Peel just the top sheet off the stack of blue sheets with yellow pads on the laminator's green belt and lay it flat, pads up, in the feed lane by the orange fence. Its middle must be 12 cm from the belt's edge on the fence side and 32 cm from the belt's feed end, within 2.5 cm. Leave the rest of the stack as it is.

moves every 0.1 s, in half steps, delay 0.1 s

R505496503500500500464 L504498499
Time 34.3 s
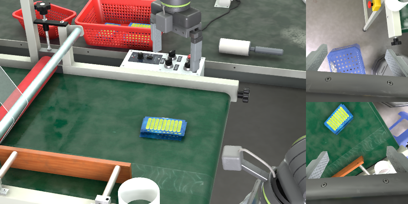C535 R509644501500600500568500427110e524554564 L524650377458588522542497591110e604636396

R503498505500498500500
R503502505502492502500e508546521
R502508508502486502500 L502498502
R501514512502480502500
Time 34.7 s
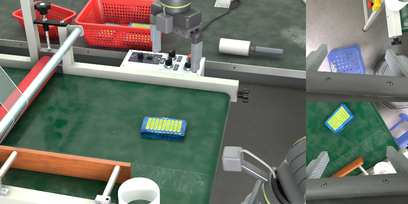C535 R509645502500600501572501431096e525561566 L524650377459588522542497591110e604636395

R499518516505474503500
R501522514507468503500
R501524514509466502500
R499526516507466503500
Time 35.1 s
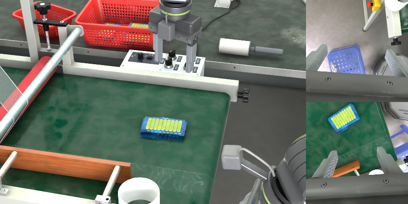C535 R508651505498600505586505450074e528579570 L524650377459588522542497591110e604636396

R497526517507466503500
R499524516507466503500
R499524515507466503500
R499526515507464503500
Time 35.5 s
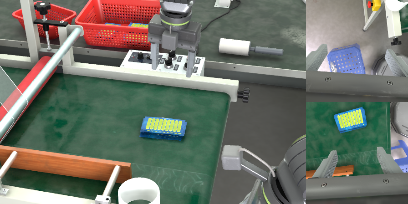C535 R507657508494599509596508474074e532590572 L524650377459588522542497591110e604636396

R497526515507464503500
R497526515507466503500
R499526515507466503500
R499526513507466503500
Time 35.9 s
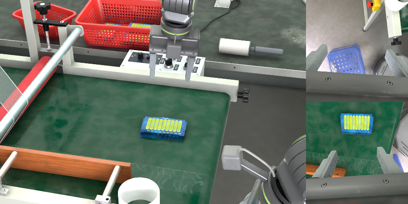C535 R506663511490599512599510502074e537599572 L524650377459588522542497591110e604636396

R499524513507466503500
R497524515507464503500
R497526515507464503500
R499526513507466503500
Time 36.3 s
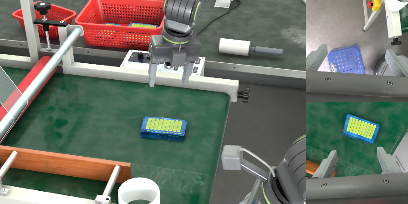C535 R504670514485598513595511529074e543605573 L524650377459588522542497591110e604636396

R498526511507466503500
R496526511507466503500
R497526513507464503500
R499526513507464503500
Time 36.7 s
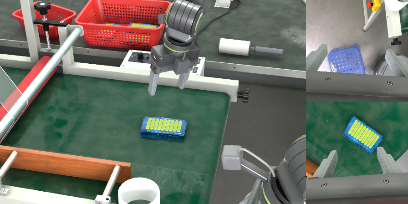C535 R503675516480597514586510551074e547610573 L524650377459588522542497591110e604636396

R499526513507466503500
R498526511507466503500
R498526511507466503500
R498526511507466503500
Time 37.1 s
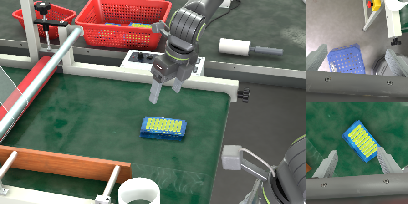C535 R502682519475596513566508575074e554616574 L524650377459588522542497591110e604636396

R498526511507464503500
R498526511507464503500
R500526508507466503500
R500528508507466503500
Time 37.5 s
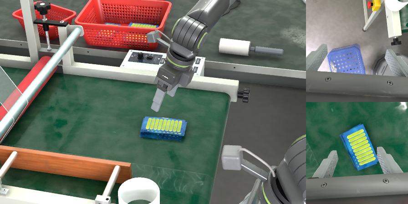C535 R501689522470595510544504590074e560619574 L524650377459588522542497591110e604636395

R499526506505468503500
R499520506504472501500
R501516504504478501500
R500512502502484502500
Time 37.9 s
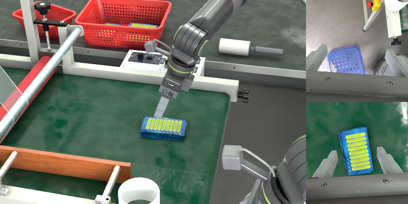C535 R501694523467594507523501597074e563621573 L524650377459588522542497591110e604636395

R502508500502488502500
R502504500
R502500500500498500500
R502498502500498500500
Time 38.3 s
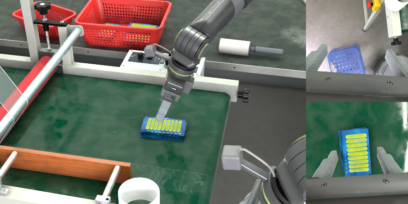C535 R500696523466594506517500599074e565622573 L524650377459588522542497591110e604636395

R502498502
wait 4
R504496499
hold
R504498501
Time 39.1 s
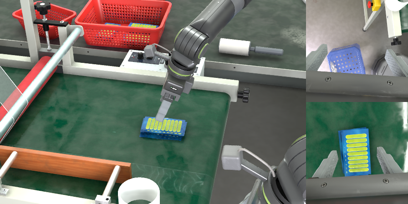C535 R501695523466594506517500599074e565622573 L524650377459588522542497591110e604636395

hold
hold
R502508502
R501518504
R499528504498500500500
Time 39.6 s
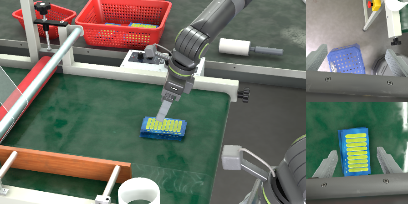C535 R501697523466594506517500599074e566624572 L524650377459588522542497591110e604636395

R499534504
R501530504498500502500
R502522500
R502514500
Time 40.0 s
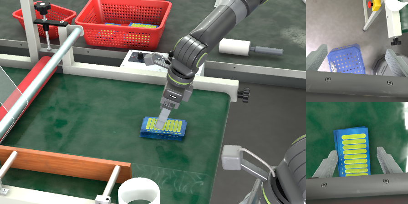C535 R500703524466594505517501599074e568627570 L524650377459588522542497591110e604636395

R502510500
hold
R502502500
hold
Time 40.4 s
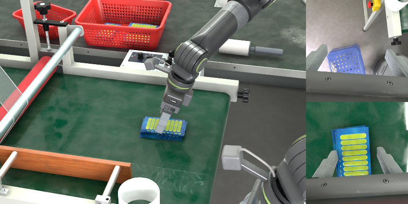C535 R500706524466594505517501599074e569630569 L524650377459588522542497591110e604636395

hold
hold
R502498502498500500490
hold
hold
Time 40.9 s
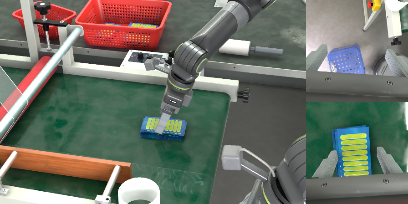C535 R500706524466594504517502599074e569629569 L524650377459588522542497591110e604636395

hold
hold
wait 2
R504500499
hold
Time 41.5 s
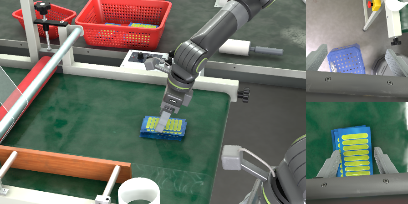C535 R500706524465594504517502599064e570629569 L524650377459588522542497591110e604636395

hold
R502500500
hold
hold
R502500500502500500496
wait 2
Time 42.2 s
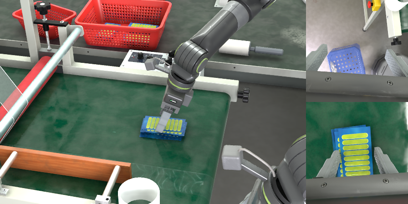C535 R500706524466594504517502599064e570630569 L524650377459588522542497591110e604636395

hold
hold
R502500502500500500496
hold
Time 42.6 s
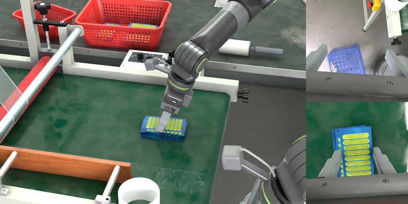C535 R500706524466594504517502599060e569629569 L524650377459588522542497591110e604636395

hold
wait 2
R502496502500502500490
R502492500
R497480496
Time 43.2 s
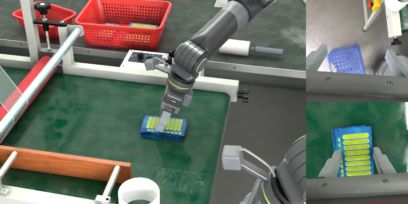C535 R500706524466594504517502598060e569629569 L524650377459588522542497591110e604636395

R491468494
R474466485
R453470473500502500500
R437478462
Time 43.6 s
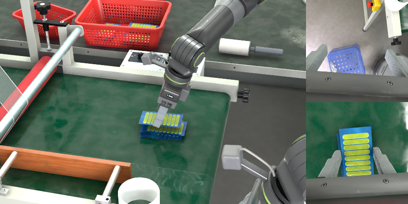C535 R496700522466594504518502598060e562627568 L524650377458588522542497591110e604636395

R429486456502502500500
R427494454
R427498456502502502500
R427502456500504502500
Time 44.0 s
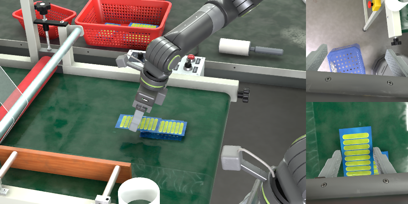C535 R479698512467594506519501598060e550634556 L524650377459588522542497591110e604636396

R427504454
R428508452500502500500
R433512453
R442516457502502502500
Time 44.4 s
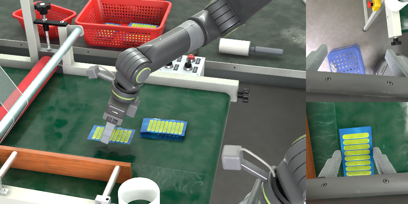C535 R464700503467594506521501598060e541638543 L524650377459588522542497591110e604636396

R456518464
R470516474500502502500
R482514481
R493510487
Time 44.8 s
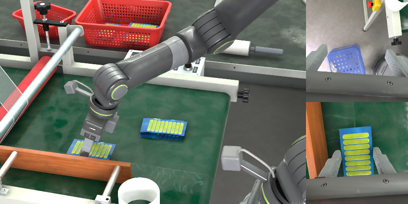C535 R453705494467594508523500597060e533641527 L524650377459588522542497591110e604636396

R499506494
hold
hold
hold
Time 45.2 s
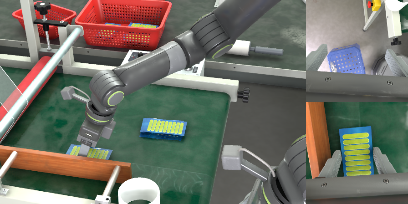C535 R452706493466594508523500597060e533641525 L524650377459588522542497591110e604636396

R503504495
R504512491
R504514491
R503510495
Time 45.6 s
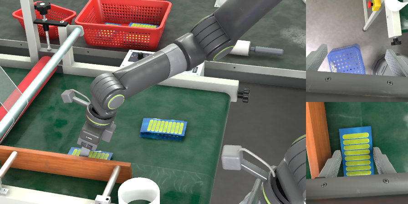C535 R452709492466594508523500597060e533642523 L524650377459588522542497591110e604636396

R502504498
R502502500500500500510
R502500500500500500504
hold
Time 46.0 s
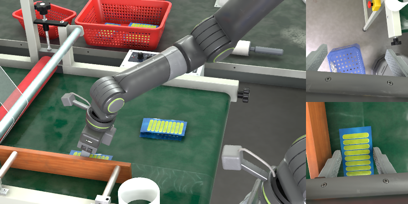C535 R452710492466594508523500597062e533642522 L524650377458588522542497591110e604636396

hold
hold
hold
hold
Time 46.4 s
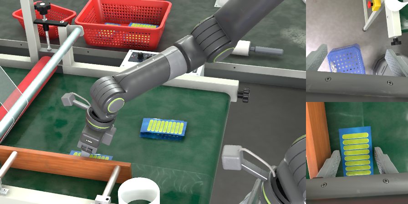C535 R452710492467594508523500597064e533642522 L524650377459588522542497591110e604636396

hold
R502488500
R502476502
R506456507
R508440511500500500521
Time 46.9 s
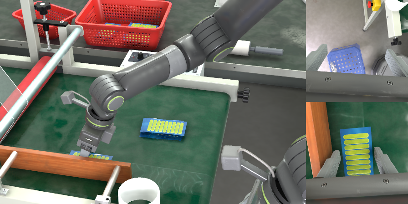C535 R452707492467594508523500597064e533641525 L524650377459588522542497591110e604636396

R512430518
R516428525
R516436527
R515448523
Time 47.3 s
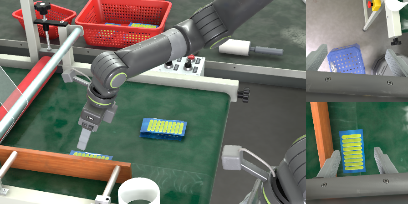C535 R454692496466594508523500597066e532636536 L524650377459588522542497591110e604636396

R514464518
R510478510
R507488505
R502494502
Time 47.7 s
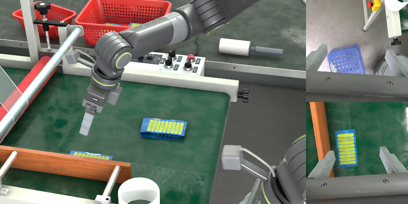C535 R457685500467594508523500597085e532633541 L524650377459588522542497591110e604636396

hold
hold
hold
hold
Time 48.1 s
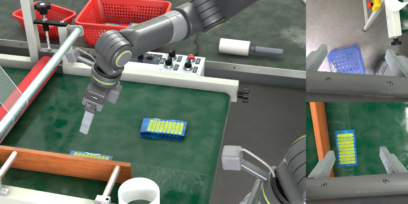C535 R456685500467594508523500597085e532632541 L524650377459588522542497591110e604636396

hold
hold
hold
hold
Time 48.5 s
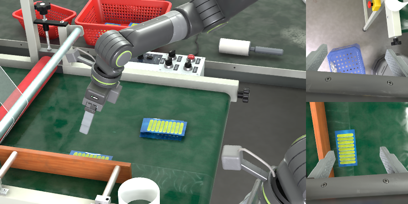C535 R456685500467594508523500597085e532633541 L524650377459588522542497591110e604636396

hold
hold
hold
hold
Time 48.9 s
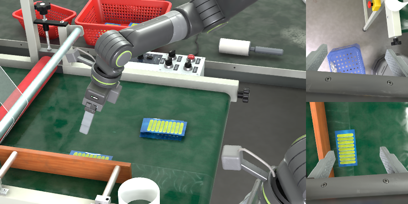C535 R456685500467594508523500597085e532633541 L524650377459588522542497591110e604636396

done
